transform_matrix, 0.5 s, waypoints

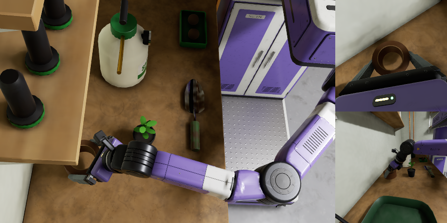R 505 -738 83, -25 -59 -77, -92 39 0, 108. Camera 898 -601 1157, -47 8 -88, -2 99 10
matrix: -0.296 -0.922 -0.249 0.505 -0.706 0.387 -0.593 -0.738 0.643 0.000 -0.766 0.083; gripper: 0.108

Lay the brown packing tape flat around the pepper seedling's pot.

matrix: -0.294 -0.924 -0.246 0.450 -0.706 0.383 -0.595 -0.642 0.644 -0.001 -0.765 0.192; gripper: 0.089
